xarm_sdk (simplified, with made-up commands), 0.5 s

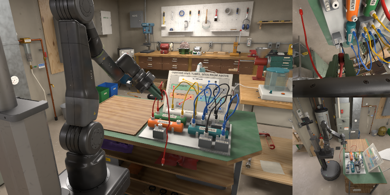R 427 -166 1129, 17 -69 -70, 97 0 24, 13. Base. Camera -432 -467 1445, 86 37 -33, 39 -92 -2
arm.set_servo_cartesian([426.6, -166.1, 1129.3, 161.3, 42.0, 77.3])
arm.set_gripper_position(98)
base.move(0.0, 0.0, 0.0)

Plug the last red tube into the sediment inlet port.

arm.set_servo_cartesian([493.7, -213.0, 1067.9, 173.9, 47.3, 109.1])
arm.set_gripper_position(0)
base.move(0.0, -0.1, 0.0)
